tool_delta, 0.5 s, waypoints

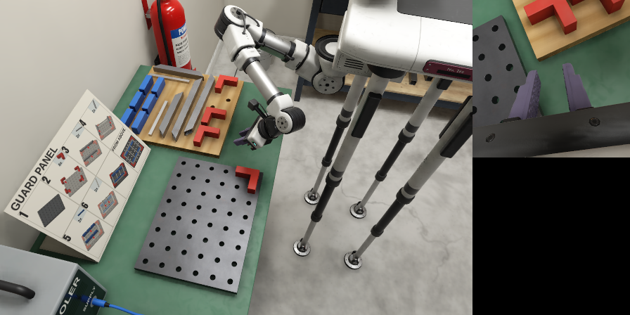R 17 879 702, -60 74 31, 45 0 89, 29. Base. Camera 999, 0 82 58, 100 0 0

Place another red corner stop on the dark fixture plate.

R565598559454502550500 B500500500
